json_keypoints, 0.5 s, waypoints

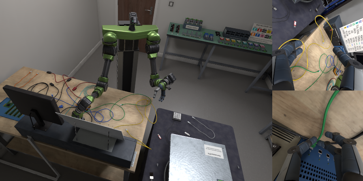R 673 -564 891, 21 -11 -97, -22 96 -16, 9, tips 0 -10 145, 12 28 147, -12 5 143. L 644 136 1099, 61 -47 -63, 11 -74 66, 84, tips 0 51 145, 12 -50 147, -12 -50 147. Base. Camera 1496 -327 2107, -68 21 -70, 21 97 8
{"right": {"points": [647.1, -551.1, 1007.4, 676.1, -578.1, 893.2, 669.6, -549.9, 888.6], "thumb": [0.0, -10.0, 145.2], "index": [11.5, 27.7, 146.8], "middle": [-11.5, 5.2, 143.5]}, "left": {"points": [570.5, 192.2, 1175.2, 650.0, 97.3, 1133.2, 638.4, 174.6, 1064.9], "thumb": [0.0, 51.2, 145.4], "index": [11.5, -49.7, 146.7], "middle": [-11.5, -49.7, 146.7]}, "base": [0.0, 0.0, 0.000]}

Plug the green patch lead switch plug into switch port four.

{"right": {"points": [654.9, -554.4, 1007.5, 683.5, -579.0, 892.9, 678.2, -555.8, 889.1], "thumb": [0.0, -6.6, 144.7], "index": [11.5, 27.8, 146.7], "middle": [-11.5, 1.4, 141.9]}, "left": {"points": [570.2, 192.5, 1175.2, 649.8, 97.5, 1133.4, 638.2, 175.1, 1064.9], "thumb": [0.0, 51.4, 145.4], "index": [11.5, -50.1, 146.7], "middle": [-11.5, -50.1, 146.7]}}
